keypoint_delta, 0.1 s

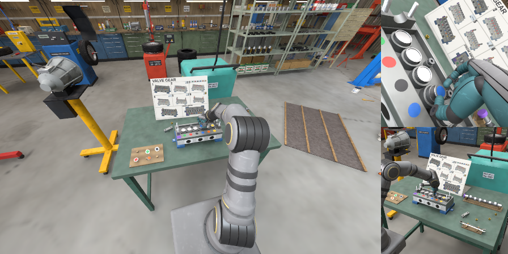R 70 556 580, 0 100 2, -53 -2 85, 11, tips 14 23 91, 14 54 92, 5 38 53. Base. Camera 652, 0 70 72, 100 0 0

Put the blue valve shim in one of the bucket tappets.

R500509500494500511505501492t500505498i501493497m500500500 B500500500
